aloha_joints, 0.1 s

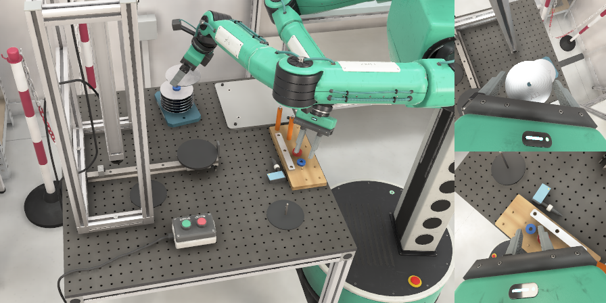R joints 69 10 -102 117 -139 68 55, 384 143 55, 24 44 -87, 87 -49 0, 34. L joints 95 11 -103 76 74 -60 -126, 752 -36 196, 48 -15 -87, -30 -95 0, 104. Torso joints 641. Base. Camera 651 1314 1231, -2 -70 -71, -100 -1 4
[1.665, 0.199, -1.804, 1.322, 1.287, -1.043, -2.193, 0.94, 1.213, 0.176, -1.775, 2.050, -2.431, 1.183, 0.961, 0.31, 0.641, 0.000, 0.000, 0.000]

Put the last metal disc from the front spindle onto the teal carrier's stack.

[1.623, 0.091, -1.791, 1.176, 1.288, -1.023, -2.252, 0.88, 1.213, 0.177, -1.774, 2.050, -2.430, 1.182, 0.961, 0.31, 0.641, 0.000, 0.000, 0.000]
